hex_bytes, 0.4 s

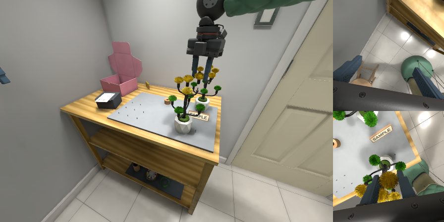R 128 138 433, 0 100 0, 76 0 -65, 37. L -623 137 383, 0 100 0, 100 0 -1, 110. Base. Head 1 35. Camera 420, 0 57 82, 100 0 0

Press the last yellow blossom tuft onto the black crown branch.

80E8008A1800800800D097FE7FC801800800800000800800800800800
